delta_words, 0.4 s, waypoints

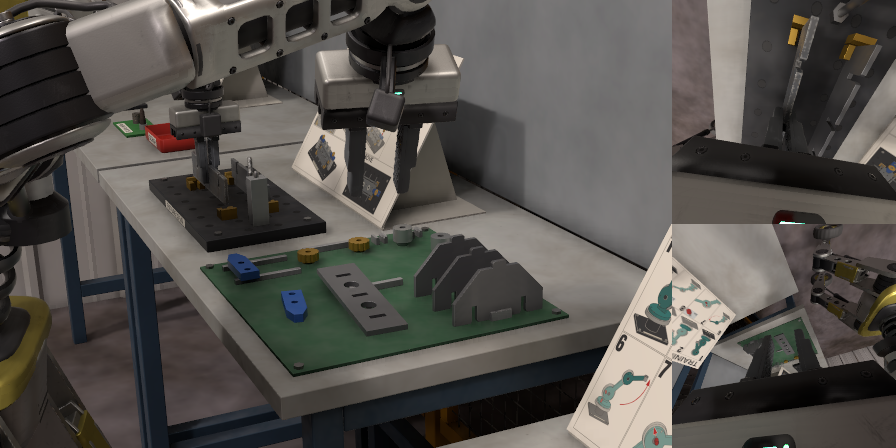R 27 267 926, -7 92 40, -99 -1 -16, 30. L -236 507 1810, 0 100 0, 93 0 38, 6. Base. Camera 1395, -1 32 95, 100 4 0

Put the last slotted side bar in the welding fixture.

R up 1 L left 1 down 8 tipaway 0 close 6 B500500500
